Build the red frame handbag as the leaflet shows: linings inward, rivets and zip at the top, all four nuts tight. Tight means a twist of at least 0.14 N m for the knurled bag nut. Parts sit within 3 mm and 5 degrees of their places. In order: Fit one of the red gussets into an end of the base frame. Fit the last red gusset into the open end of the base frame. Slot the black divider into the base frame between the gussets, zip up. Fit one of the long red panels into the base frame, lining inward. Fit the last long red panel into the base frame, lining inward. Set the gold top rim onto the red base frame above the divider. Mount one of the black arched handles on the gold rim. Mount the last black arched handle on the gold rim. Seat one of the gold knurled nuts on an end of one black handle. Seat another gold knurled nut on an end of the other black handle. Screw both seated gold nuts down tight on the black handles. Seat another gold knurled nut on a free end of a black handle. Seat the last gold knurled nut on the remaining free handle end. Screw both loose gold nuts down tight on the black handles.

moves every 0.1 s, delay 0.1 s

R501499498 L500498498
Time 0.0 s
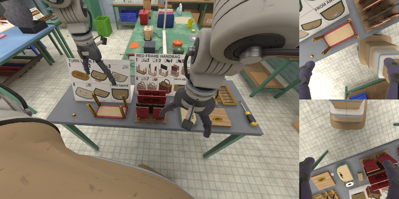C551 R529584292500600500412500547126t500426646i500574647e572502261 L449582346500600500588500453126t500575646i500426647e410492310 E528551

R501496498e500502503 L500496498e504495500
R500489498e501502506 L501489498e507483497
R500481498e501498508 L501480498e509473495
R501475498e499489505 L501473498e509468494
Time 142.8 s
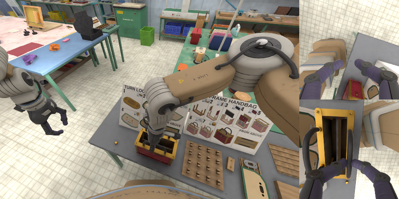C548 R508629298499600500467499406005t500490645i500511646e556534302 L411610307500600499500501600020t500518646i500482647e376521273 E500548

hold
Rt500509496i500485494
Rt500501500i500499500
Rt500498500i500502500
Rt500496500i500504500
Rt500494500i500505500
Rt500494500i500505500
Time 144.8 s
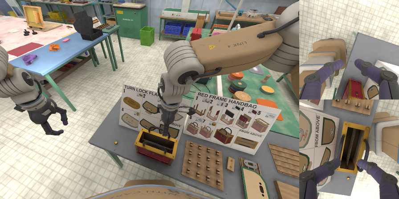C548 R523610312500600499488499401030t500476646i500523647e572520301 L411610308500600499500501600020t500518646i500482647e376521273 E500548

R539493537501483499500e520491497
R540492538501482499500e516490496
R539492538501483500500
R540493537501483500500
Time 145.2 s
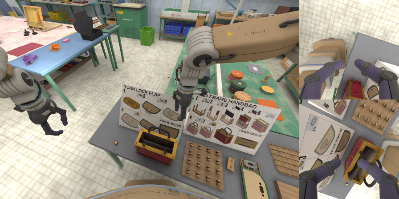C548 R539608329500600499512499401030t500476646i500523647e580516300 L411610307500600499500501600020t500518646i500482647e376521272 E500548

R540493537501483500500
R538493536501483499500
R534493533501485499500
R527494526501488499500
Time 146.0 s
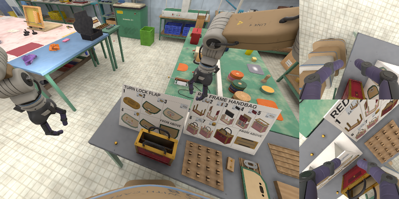C548 R559604349500600500542500409030t500476646i500523647e580517300 L411610307500600499500501600020t500518646i500482647e376521272 E500548

hold
hold
hold
R501500498
hold
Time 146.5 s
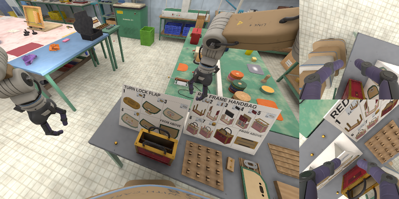C548 R559605349500600500542500409030t500476646i500523647e580517300 L411610307500600499500501600020t500518646i500482647e376521272 E500548

hold
hold
R510499494500499500500
R521499490
R534498486500498500500
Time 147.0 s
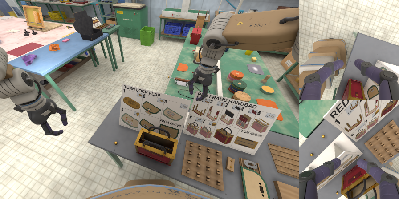C548 R561605348501600500543499410030t500476646i500523647e585517299 L411610307500600499500501600020t500518646i500482647e376521272 E500548

R542498483500498500500e539501490
R547498481500498500500e541501487
R550498480500498500500
R550497480500497500500
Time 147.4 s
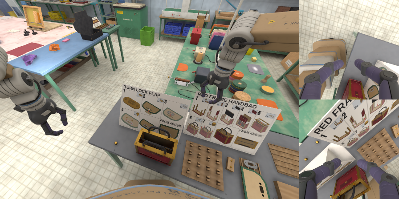C548 R578604342500600500545500411030t500476646i500523647e602515293 L411609307500600499500501600020t500518646i500482647e375521272 E500548

R549498480
R548498480500498500500
R549498480500498500500
R547497481500497500500
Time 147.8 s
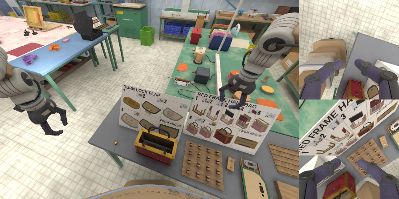C548 R598604334500600501548501412030t500476646i500523647e617515283 L411609307500600499500501600020t500518646i500482647e375521272 E500548

R543497482e522506483
R534498485
R522499490500499499500
R511498495
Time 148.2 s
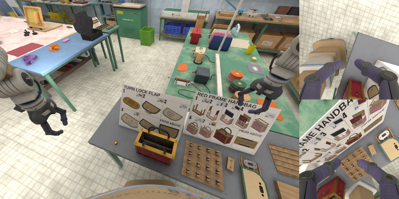C548 R614604328500600501550501413030t500476646i500523647e624517276 L411610308500600499500501600020t500518646i500482647e375521273 E500548

hold
R500498499
hold
R500499498 B501501501
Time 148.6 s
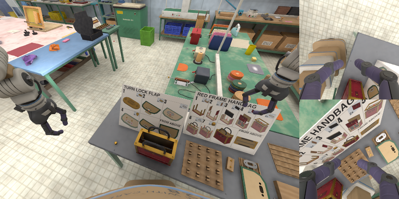C548 R616603328500600501551500414030t500476646i500523647e625517276 L411610308500600499500501600020t500518646i500482647e375521273 E500548

B505505508
B512512522
B521520538
B529528551
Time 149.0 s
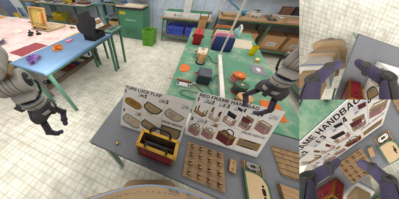C548 R615604328500600501551501414030t500476646i500523647e621517281 L410609308500600500500500600020t500518646i500482647e372521273 E500548

B534534561
B537537565
R499498496500500500500 B536536565
B533532559
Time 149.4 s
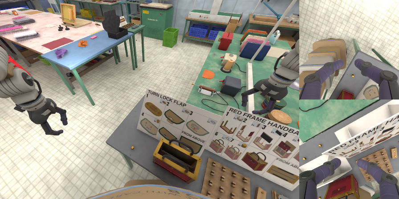C548 R616604327501600500551500414030t500476646i500523647e622517280 L411610307500600499500501600020t500518646i500482647e373521270 E500548

B528528551
B521521537
B512511520
hold
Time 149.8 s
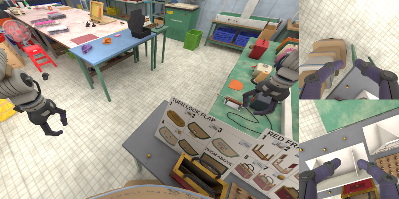C548 R616603326501600500551500414030t500476646i500523647e626517275 L411610307501600499500501600020t500518646i500482647e376521271 E500548

hold
hold
hold
hold
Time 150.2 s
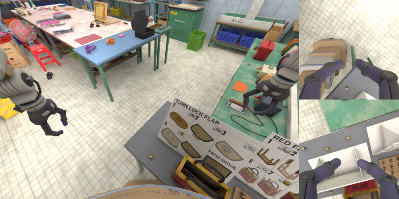C548 R616604327500600501551500414030t500476646i500523647e624517276 L411609307500600500500500600020t500518646i500482647e375521273 E500548

hold
hold
hold
hold
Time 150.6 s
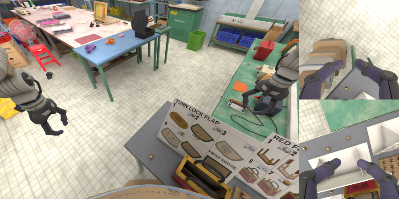C548 R616604327500600500551500414030t500476646i500523647e625517276 L411610307500600499500501600020t500518646i500482647e375521272 E500548

hold
R499509499
R499522499
R499535499e501524509
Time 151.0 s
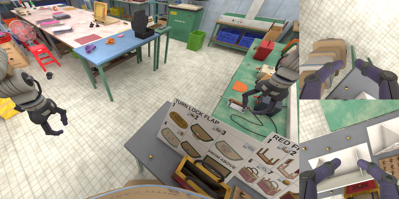C548 R616606327500600500551500414030t500476646i500523647e625519277 L411610308500600499500501600020t500518646i500482647e375521273 E500548

R500545499e502532509
R500550499e500536510
R500553499e499538509
R499554499e495537510
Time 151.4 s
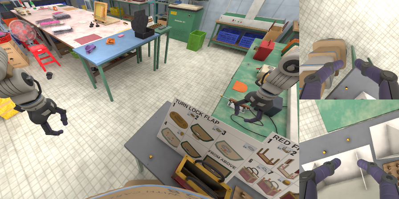C548 R616625328500600500551499414030t500476646i500523647e625533281 L411609307500600499500501600020t500518646i500482647e375521273 E500548

R499553499
R499552499
R499553500501500500500
R499552500
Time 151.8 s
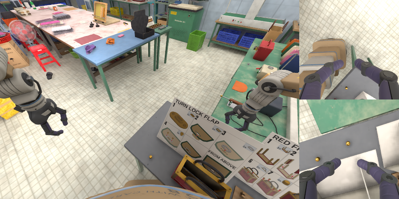C548 R615648328500600499551499414030t500476646i500523647e621547285 L411610307500600499500501600020t500518646i500482647e375521273 E500548

R499546500
R499536499
R499524499
R500512499
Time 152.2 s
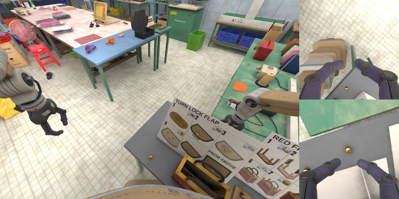C548 R615666328500600499551499414030t500476646i500523647e615559287 L411610307500600499500501600020t500518646i500482647e375521272 E500548

R500503499
hold
hold
hold
